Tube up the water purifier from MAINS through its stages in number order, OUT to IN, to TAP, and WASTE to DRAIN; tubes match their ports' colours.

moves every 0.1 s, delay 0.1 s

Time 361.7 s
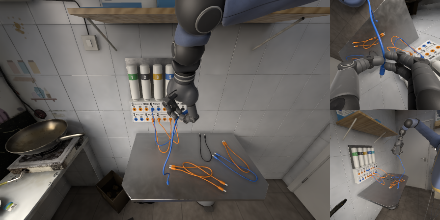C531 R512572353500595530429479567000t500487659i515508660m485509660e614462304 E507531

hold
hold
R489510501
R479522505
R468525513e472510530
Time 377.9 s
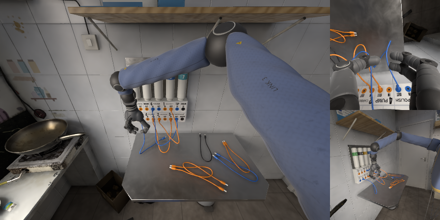C531 R457635395506600503408504539020t500478659i515521660m485521660e549511355 E507531

R502527478498517506500e525530511
R501522482
R500513488
hold
hold
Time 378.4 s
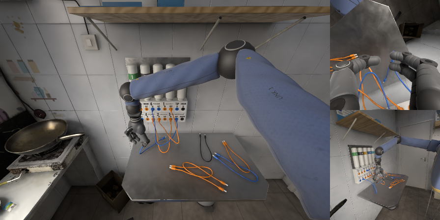C531 R458646386499600500418499557020t500478659i515520660m485521660e556520357 E507531

hold
R500498499
R500488495
R499474491
R499457492501498500500e504474491
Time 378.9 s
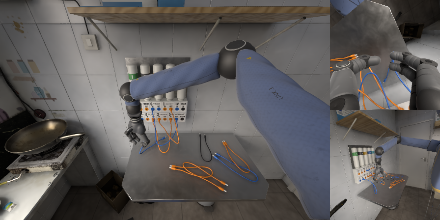C531 R458644385499600500417499556020t500478659i515521660m485521660e557519357 E507531

R498445497502494500500e504465487
R498441507503489501500e504463485
R496446519504484502500e502466485
R494462536504483502500e496479490
R492479551504482502500e489493497
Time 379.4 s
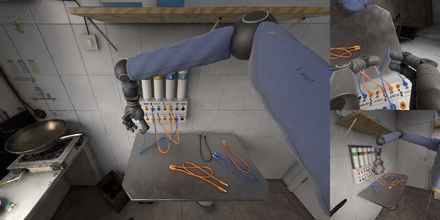C531 R457617388497600505410495543020t500478659i515520660m485521660e560501351 E507531

R490493559504482503500e486503502
R490500560504482504500e485508504
R492511557505483504500
R493523549505484504500
R495538535504488503500
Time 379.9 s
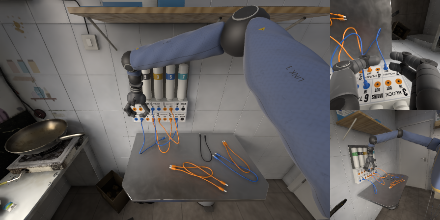C531 R453614418489599509401488511020t500478659i515520660m485521660e553501350 E507531

R497547521503493502500e495535514
R499542515502497501500e495530511
R499529515e493522507
R499517513
R499510510
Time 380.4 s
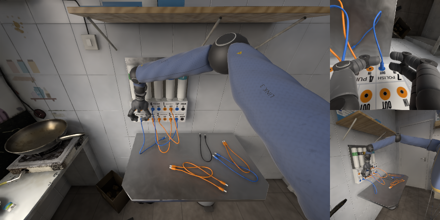C531 R452634431485598510401485498020t500478659i515520660m485521660e548515355 E507531

R499504505
hold
hold
hold
hold
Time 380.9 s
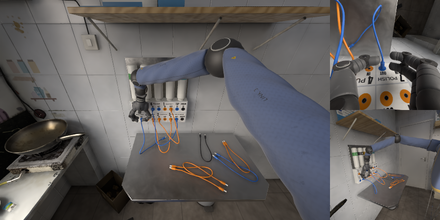C531 R452636435485598511401485498020t500478659i515520660m485521660e546518356 E507531

R499509502501500501500
R499517504
R499520505
R499516505
R499512502
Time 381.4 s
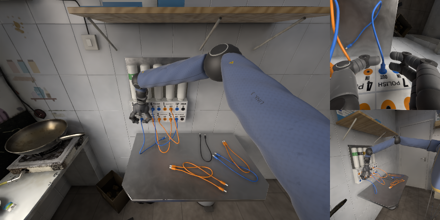C531 R452642436484598511401484498020t500478659i515520660m485521660e546522358 E507531

R500506500
R500501499
hold
Rt500504500i500496500m500495500
Rt500505500i500495500
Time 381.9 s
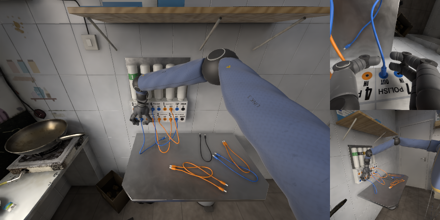C531 R452646437484598511401484498020t500478659i515520660m485521660e546525359 E507531

Ri500495500m500494500
Rt500504500i500495500m500494500
Ri500495500m500494500
Rt500504500i500495500m500494500
R499499499t500504500i500495500m500494500
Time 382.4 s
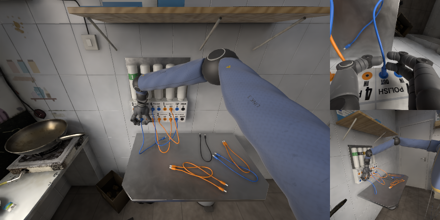C531 R452646437484598511401484498006t500484659i515513660m485512661e546525359 E507531

Rt500505499i500495500m500499499
Rt500505499i500495500
Rt500501499i500495500
Rt500501499i500499500m500498499
Rt500507496i500495497m500493497
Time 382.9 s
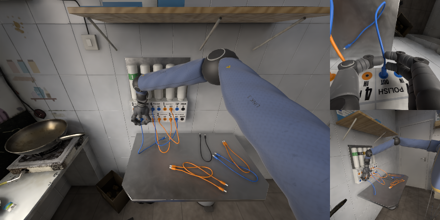C531 R452646437484598512401484498001t500486660i515507661m485512661e546525359 E507531

Rt500512493i500493495m500490495
Rt500509495i500495496m500492496
Rt500508495i500494497m500492496
R500499497t500510494i500493496m500491495
R500499495t500511493i500492495m500490495
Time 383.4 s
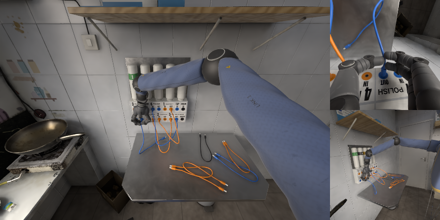C531 R452646437484598511401484498000t500488659i515506660m485511661e546525359 E507531

R500498493t500512492i500491495m500489494
R500498492t500514491i500489494m500488493
R499499490t500515490i500488493m500487492
R499499487
R499499485
